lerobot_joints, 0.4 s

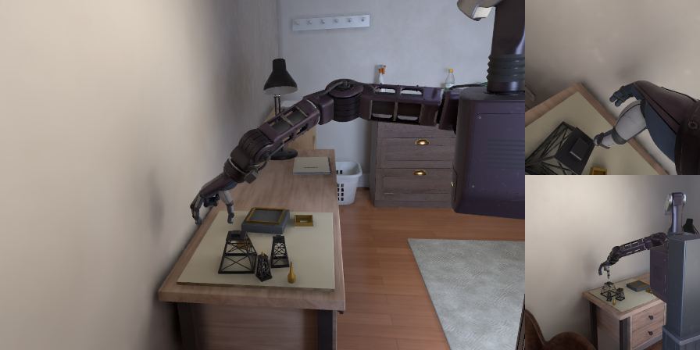R joints 98 2 -114 65 -107 41 -125, 646 121 129, 6 3 -100, 92 40 7, 63, tips 13 2 105, 20 77 105, 5 77 105, -8 34 55, -18 33 50. Torso joints 614. Base. Camera 176 865 529, 39 -86 -32, -92 -40 -5
{"j1.pos": 98.3, "j2.pos": 2.5, "j3.pos": -114.0, "j4.pos": 65.4, "j5.pos": -106.9, "j6.pos": 41.4, "j7.pos": -124.7, "grip.pos": 78, "thumb_x.pos": 12.9, "thumb_y.pos": 1.6, "thumb_z.pos": 104.5, "index_x.pos": 19.5, "index_y.pos": 77.1, "index_z.pos": 105.4, "middle_x.pos": 5.2, "middle_y.pos": 76.8, "middle_z.pos": 105.3, "ring_x.pos": -8.3, "ring_y.pos": 33.6, "ring_z.pos": 55.4, "little_x.pos": -18.3, "little_y.pos": 33.0, "little_z.pos": 50.1, "t1.pos": 613.5, "forward.pos": 0.0, "left.pos": 0.0, "turn_left.pos": 0.0}

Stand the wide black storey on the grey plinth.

{"j1.pos": 102.5, "j2.pos": 6.7, "j3.pos": -115.9, "j4.pos": 82.0, "j5.pos": -116.6, "j6.pos": 46.3, "j7.pos": -107.1, "grip.pos": 78, "thumb_x.pos": 12.8, "thumb_y.pos": 1.0, "thumb_z.pos": 104.4, "index_x.pos": 19.6, "index_y.pos": 77.8, "index_z.pos": 105.4, "middle_x.pos": 5.2, "middle_y.pos": 77.0, "middle_z.pos": 105.3, "ring_x.pos": -8.6, "ring_y.pos": 34.2, "ring_z.pos": 55.4, "little_x.pos": -18.2, "little_y.pos": 33.0, "little_z.pos": 50.0, "t1.pos": 613.5, "forward.pos": 0.0, "left.pos": 0.1, "turn_left.pos": 0.0}
